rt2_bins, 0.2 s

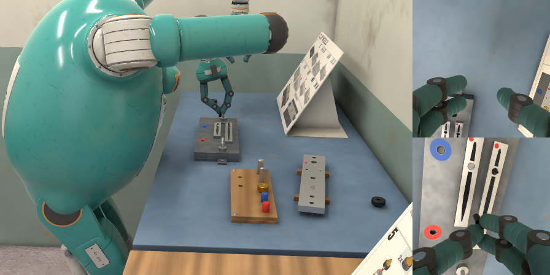R 334 107 108, 24 -8 -97, 97 1 24, 0, tips 0 -6 145, 12 7 147, -12 3 146. L 456 360 203, 1 0 -100, 99 -15 1, 30, tips 0 24 145, 12 -22 147, -12 -22 147. Base. Camera -16 -1275 533, 21 92 -34, 98 -21 2

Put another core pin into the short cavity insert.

0 131 157 116 120 120 169 255 128 128 128 128 128 128 128 128 128 128 128 128 128 128 128 194 128 128 128 128 128 128 128 128 128 128 128 128
